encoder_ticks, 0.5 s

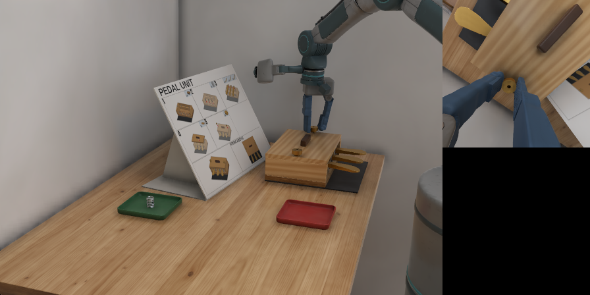R joints -46 59 63 0 57 20, 520 515 96, 0 0 -100, -45 90 0, 25. Torso joints 253. Base. Camera -1160 123 561, 89 35 -30, 38 -93 2
1520,2718,2770,2047,2699,2276,25,253,0,0,2048

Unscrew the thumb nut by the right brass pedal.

1520,2714,2779,2046,2697,2105,21,253,0,0,2048
